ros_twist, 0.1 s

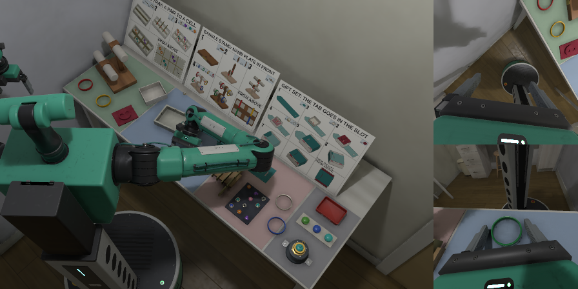R 279 -311 19, -75 35 -56, 43 90 0, 81. L 419 299 297, 0 0 -100, 0 -100 0, 110. Base. Camera -542 -501 1456, 53 2 -85, 2 -100 -1

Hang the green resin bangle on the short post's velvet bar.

right_twist: {linear: {x: -0.003, y: -0.004, z: -0.002}, angular: {x: 0.00, y: 0.00, z: 0.00}}
right_gripper: {position: 0.037}
left_twist: {linear: {x: 0.000, y: 0.000, z: 0.000}, angular: {x: 0.00, y: 0.00, z: 0.00}}
left_gripper: {position: 0.110}
cmd_vel: {linear: {x: 0.000, y: 0.000}, angular: {z: 0.00}}
